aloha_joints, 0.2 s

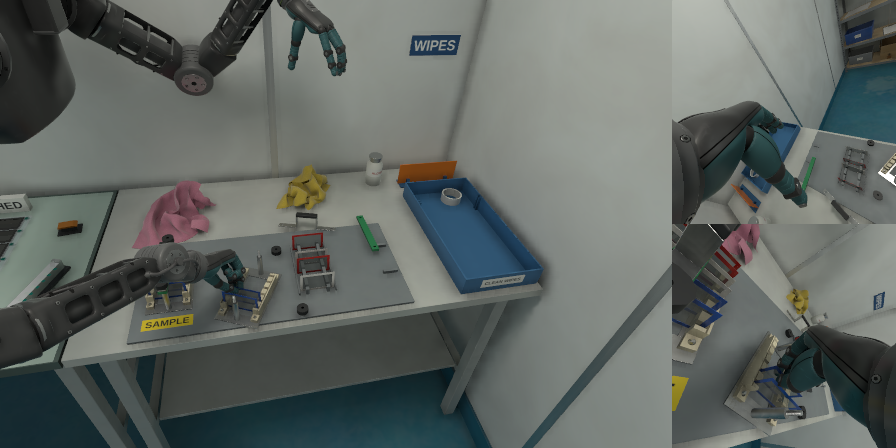R joints -8 53 -47 118 2 -27 -1, 346 -163 866, 42 -11 -90, 41 91 8, 0, tips 15 41 125, 24 53 126, 7 54 125, -10 42 59. L joints 46 15 -18 104 49 -98 -1, 567 96 1271, 1 -15 -99, -74 66 -10, 96, tips 15 12 123, 21 -106 124, 4 -106 125, -13 -107 122. Torso joints 520. Base. Camera 406 -808 1568, 20 75 -63, 98 -21 5
[0.802, 0.262, -0.313, 1.820, 0.851, -1.716, -0.012, 1.00, 0.015, 0.012, 0.123, 0.021, -0.106, 0.124, 0.004, -0.106, 0.125, -0.013, -0.107, 0.122, -0.148, 0.926, -0.818, 2.056, 0.029, -0.471, -0.025, 0.00, 0.015, 0.041, 0.125, 0.024, 0.053, 0.126, 0.007, 0.054, 0.125, -0.010, 0.042, 0.059, 0.520, 0.000, 0.000, 0.000]

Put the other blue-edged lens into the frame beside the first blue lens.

[0.802, 0.262, -0.313, 1.820, 0.851, -1.717, -0.012, 1.00, 0.015, 0.012, 0.123, 0.021, -0.106, 0.124, 0.004, -0.106, 0.125, -0.013, -0.107, 0.122, -0.148, 0.925, -0.818, 2.055, 0.029, -0.471, -0.025, 0.02, 0.015, 0.038, 0.125, 0.024, 0.056, 0.126, 0.007, 0.057, 0.125, -0.010, 0.041, 0.059, 0.520, 0.000, 0.000, 0.000]
